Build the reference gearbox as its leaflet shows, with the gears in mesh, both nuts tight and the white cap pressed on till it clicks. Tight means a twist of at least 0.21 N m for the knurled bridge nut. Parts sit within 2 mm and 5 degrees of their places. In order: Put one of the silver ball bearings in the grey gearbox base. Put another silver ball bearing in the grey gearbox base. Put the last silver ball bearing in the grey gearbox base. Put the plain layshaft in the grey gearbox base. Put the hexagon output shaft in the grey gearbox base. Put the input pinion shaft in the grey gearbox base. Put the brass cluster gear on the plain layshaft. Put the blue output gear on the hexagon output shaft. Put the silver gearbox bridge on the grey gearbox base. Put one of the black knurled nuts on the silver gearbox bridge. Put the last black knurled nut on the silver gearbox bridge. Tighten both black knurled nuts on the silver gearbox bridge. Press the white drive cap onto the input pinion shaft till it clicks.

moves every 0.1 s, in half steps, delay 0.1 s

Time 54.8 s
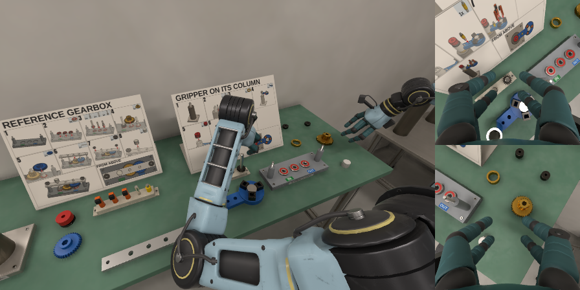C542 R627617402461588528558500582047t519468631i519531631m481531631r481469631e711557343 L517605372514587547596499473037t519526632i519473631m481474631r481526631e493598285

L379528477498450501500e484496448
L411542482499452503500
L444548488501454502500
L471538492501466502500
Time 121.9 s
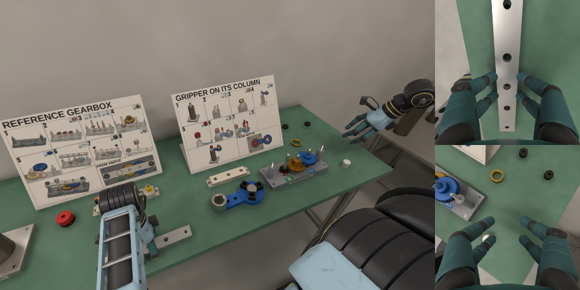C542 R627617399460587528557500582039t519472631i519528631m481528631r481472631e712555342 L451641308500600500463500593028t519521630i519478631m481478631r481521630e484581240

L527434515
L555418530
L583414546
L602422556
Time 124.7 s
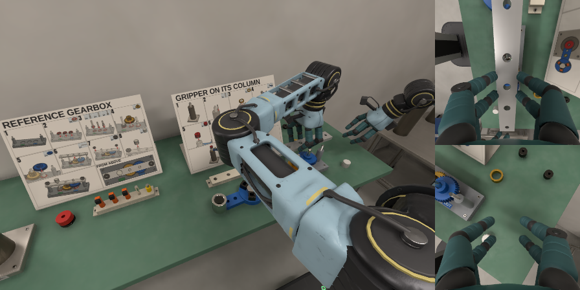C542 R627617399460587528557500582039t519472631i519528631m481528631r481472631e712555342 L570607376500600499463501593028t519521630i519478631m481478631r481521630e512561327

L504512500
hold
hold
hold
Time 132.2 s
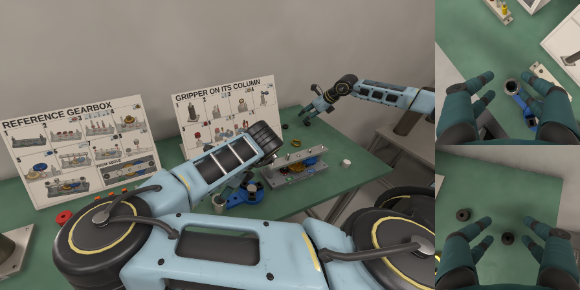C542 R608631454470586541581500559050t519467631i519533631m481533631r481467631e672575371 L498613337454588516532500595043t519529631i519471631m481471631r481529631e473555272

R501520497
R501516497
R501516497t500505500i500495500m500495500r500505500
R501516497t500504499i500493499m500494499r500507499
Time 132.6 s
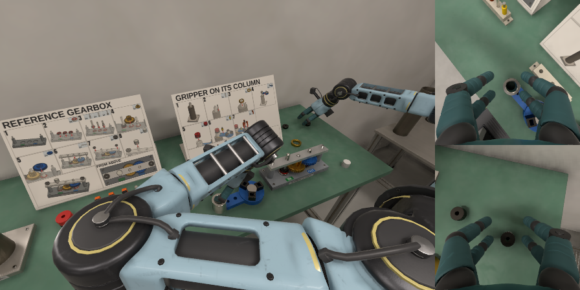C542 R608635454470586541581500559050t519467631i519533631m481533631r481467631e671577371 L499613337454588516532500595043t519529631i519471631m481471631r481529631e473555272

R501514497t500504500i500496500m500496500r500504500
R501510497t500505499i500492499m500492499r500508499
Rt500504500i500496500m500496500r500504500
R501502497t500511500i500489500m500489500r500512500
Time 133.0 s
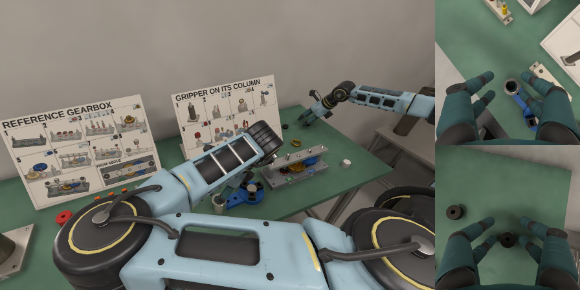C542 R608637454470586541581500559037t519473630i519526631m481526631r481474631e671578371 L499613337454588516532500595043t519529631i519471631m481471631r481529631e473555272

R501502497t500511501i500489501m500489501r500511501
Rt500511500i500490500m500489500r500510500
Rt500501499i500496498m500496498r500505498
Rt500503497i500491495m500488494r500513494
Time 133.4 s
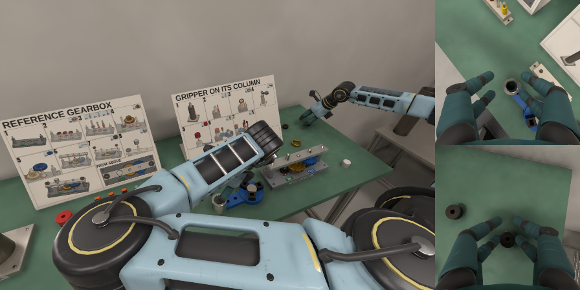C542 R608638454470586541581500559014t519485631i519515631m481520632r481481632e671578371 L499613337454588516532500595043t519529631i519471631m481471631r481529631e473555272

Rt500507495i500485492m500479490r500521490
Ri500485493
Ri500491496
hold
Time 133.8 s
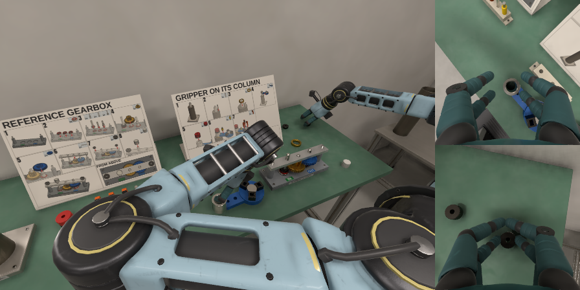C542 R608638454470586541581500559000t519490627i519503625m481519630r481482631e670578371 L498613337454588516532500595043t519529631i519471631m481471631r481529631e473555272

Ri500498499
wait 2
R499480487500496500500
R495460472500490500500
R488442442500486500500
R483436414500482500500t500501500
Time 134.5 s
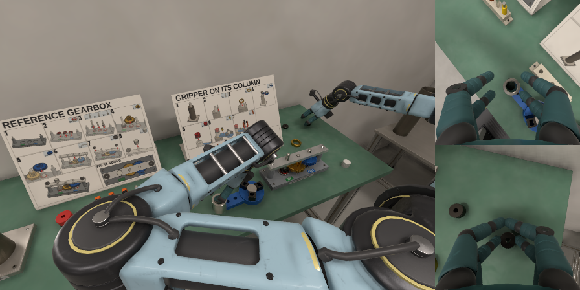C542 R608636452469586540579500561000t519490627i519503625m481519630r481482631e672577370 L498613337454588516532500595043t519529631i519471631m481471631r481529631e473555272

R478436392500480500500
R476440380500478500500
R475444374498478501500
R474448370498478501500t500502499
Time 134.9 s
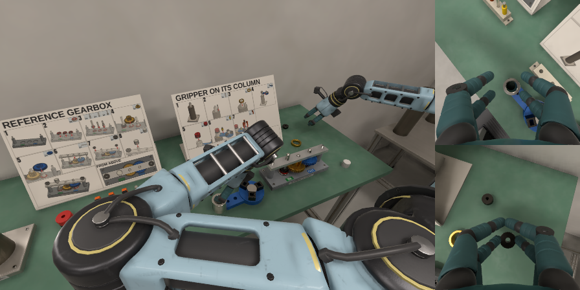C542 R604626437466586538573499568000t519490627i519503625m481519630r481482631e682574367 L499613337454588516532500595043t519529631i519471631m481471631r481529631e473555272

R474450370498478501500
R474450370497478499500
R473452369497478499500
R473456369497478499500
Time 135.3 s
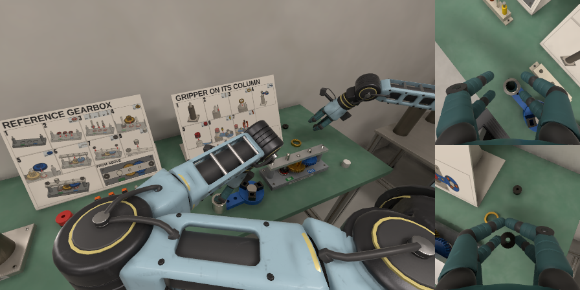C542 R600617417461586534564499577000t519490627i519503625m481519630r481482631e690571364 L499613337454588516532500595043t519529631i519471631m481471631r481529631e473555272

R473462373497478499500
R475472383498478501500
R480488407498480501500
R486504432498482501500
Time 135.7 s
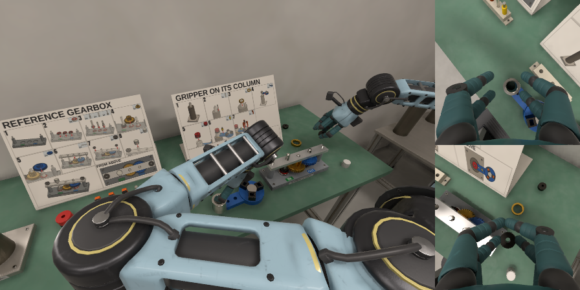C542 R595611397458586529555499584000t519490627i519503625m481519630r481482631e693569362 L498613337454588516532500595043t519529631i519471631m481471631r481529631e473555272

R493510460
hold
hold
hold
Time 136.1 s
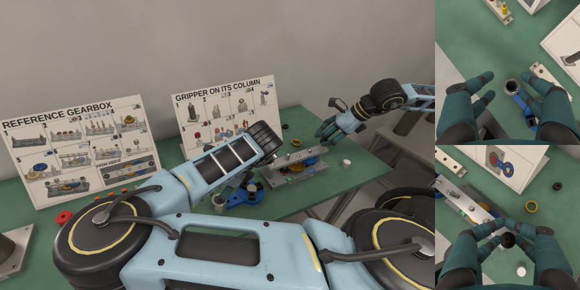C542 R593612388456586525548499587000t519490627i519503625m481519630r481482631e693570362 L498613337454588516532500595043t519529631i519471631m481471631r481529631e473555272

hold
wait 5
R502502499
R504506499
R504514499
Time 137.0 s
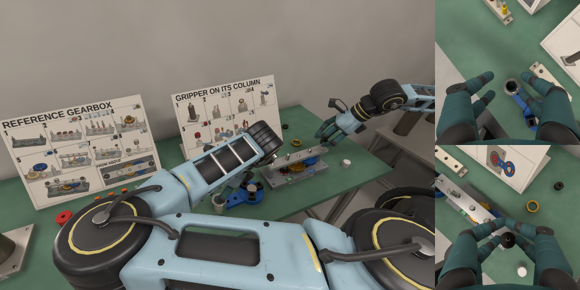C542 R593612388455586525548500588000t519490627i519503625m481519630r481482631e693570362 L498613337454588516532500595043t519529631i519471631m481471631r481529631e473555272

R503518497
R501514497
hold
hold
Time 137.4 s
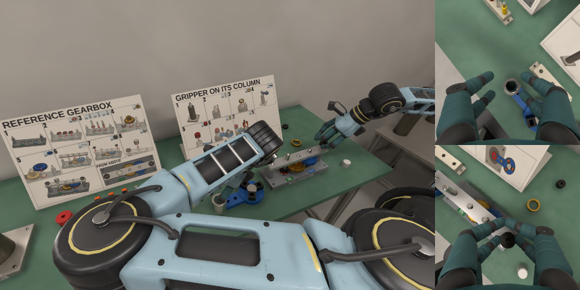C542 R594615388455586525548500588000t519490627i519503625m481519630r481482631e693570361 L499613337454588516532500595043t519529631i519471631m481471631r481529631e473555272

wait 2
R501500497
R502502499t500498501i500502501m500484494r500515494
Rt500491503i500512504m500495498r500504498
Rt500485504i500521506m500505500r500494500
